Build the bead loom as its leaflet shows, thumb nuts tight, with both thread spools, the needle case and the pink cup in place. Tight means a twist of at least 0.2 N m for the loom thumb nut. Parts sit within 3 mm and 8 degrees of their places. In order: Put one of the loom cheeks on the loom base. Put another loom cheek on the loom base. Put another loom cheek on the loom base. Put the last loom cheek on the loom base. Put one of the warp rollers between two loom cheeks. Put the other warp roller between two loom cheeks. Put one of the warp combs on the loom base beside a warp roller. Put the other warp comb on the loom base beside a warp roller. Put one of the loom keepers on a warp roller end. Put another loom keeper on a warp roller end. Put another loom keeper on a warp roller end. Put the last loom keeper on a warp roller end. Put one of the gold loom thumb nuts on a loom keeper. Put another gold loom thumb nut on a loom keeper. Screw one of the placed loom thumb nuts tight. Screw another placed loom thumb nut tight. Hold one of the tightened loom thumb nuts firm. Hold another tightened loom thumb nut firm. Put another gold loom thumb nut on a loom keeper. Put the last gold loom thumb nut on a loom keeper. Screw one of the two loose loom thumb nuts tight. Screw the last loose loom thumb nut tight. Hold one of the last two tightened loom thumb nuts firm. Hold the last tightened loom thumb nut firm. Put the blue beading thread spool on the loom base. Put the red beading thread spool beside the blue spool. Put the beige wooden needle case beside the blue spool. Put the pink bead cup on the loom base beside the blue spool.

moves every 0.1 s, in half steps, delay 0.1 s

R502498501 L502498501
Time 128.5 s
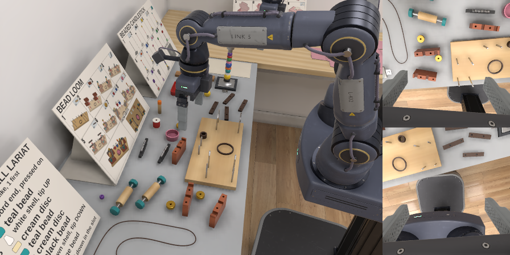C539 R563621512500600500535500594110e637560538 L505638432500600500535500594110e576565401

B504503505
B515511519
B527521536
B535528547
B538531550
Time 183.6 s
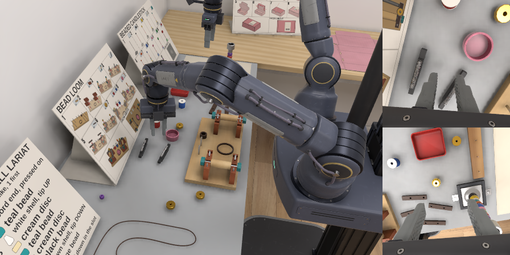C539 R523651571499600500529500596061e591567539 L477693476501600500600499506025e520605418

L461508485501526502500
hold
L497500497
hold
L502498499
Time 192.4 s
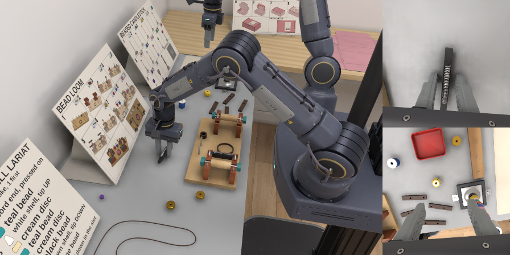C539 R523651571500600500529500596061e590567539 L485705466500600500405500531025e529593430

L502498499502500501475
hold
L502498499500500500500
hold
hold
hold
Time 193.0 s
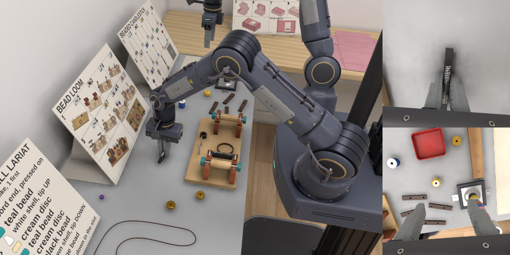C539 R523651571500600500529500596061e590567539 L485705466500600500405500531010e530593430

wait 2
L501474498
L506450502500504500500
L535440514500526500500e524462482
L569450528500550500500
L593460539500568500500
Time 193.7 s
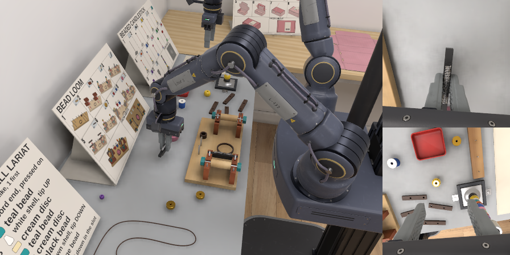C539 R523651571500600500529500596061e590567539 L486699467500600500406500533009e533588428

L605470546500578500500
L611476548500582500500
L611478548500582500500
L613476548500586500500
L611476548500584500500
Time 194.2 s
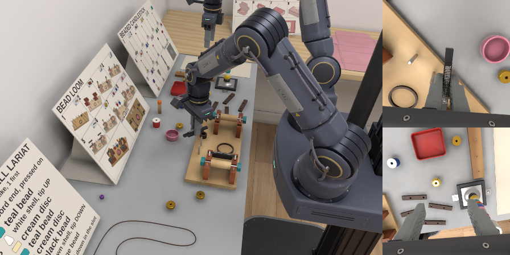C539 R523651571500600500529500596061e590567539 L514690480499600500452499588009e542579428

L602478543500576500500e518492511
L593482539499568498500
L564494524499546498500
L537504515500528500500
L519508505
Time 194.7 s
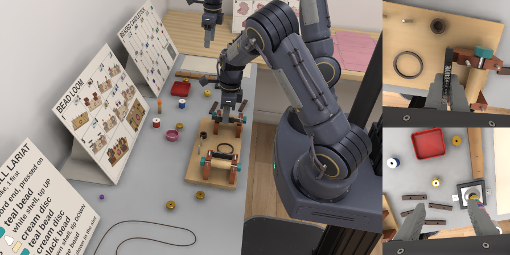C539 R523651571500600500529500596061e590567539 L537686491500600500513500599009e547577431

hold
hold
hold
L501500498
L501504498
L501508498
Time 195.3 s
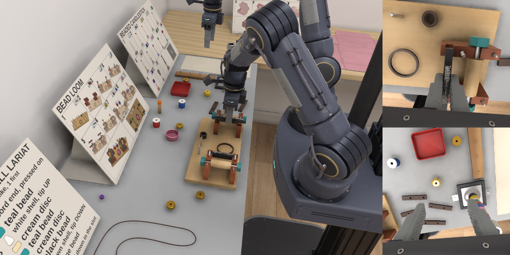C539 R523651571500600500529500596061e590567539 L540687492500600500518500598009e547577433

L501510498
L501510498
L502510499
L502510499
L501510498
